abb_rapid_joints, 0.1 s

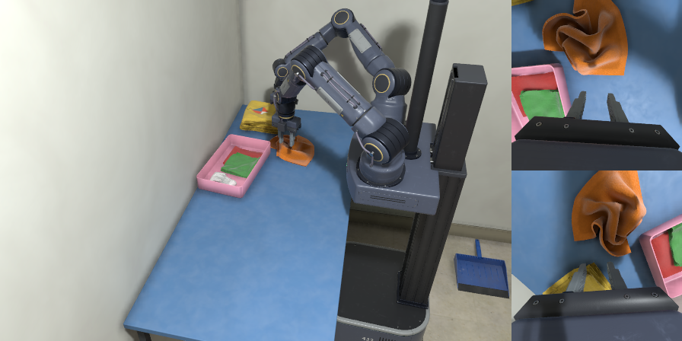R joints 37 53 34 88 -56 58 -130, 507 -313 122, -5 3 -100, 47 88 0, 38. L joints -32 67 5 83 -28 44 -49, 443 -111 122, -1 -5 -100, -96 27 0, 39. Torso joints 591. Base. Camera 102 1421 1159, 24 -76 -60, -96 -28 -3
T_ROB_R: MoveAbsJ [36.9,52.8,34.2,87.6,-56.4,58.2,-129.5], vmax, fine, tool0;
T_ROB_R: g_MoveTo 38.5;
T_ROB_L: MoveAbsJ [-31.6,67.1,5.5,82.9,-27.8,44.2,-49.2], vmax, fine, tool0;
T_ROB_L: g_MoveTo 39.2;
Set_torso [591.4];
Set_base [0.0,0.0,0.0];

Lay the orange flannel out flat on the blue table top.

T_ROB_R: MoveAbsJ [36.7,53.2,34.1,87.0,-56.4,58.4,-129.7], vmax, fine, tool0;
T_ROB_L: MoveAbsJ [-31.4,67.3,5.5,82.5,-27.8,44.4,-49.4], vmax, fine, tool0;
Set_base [-46.9,-11.8,0.0];
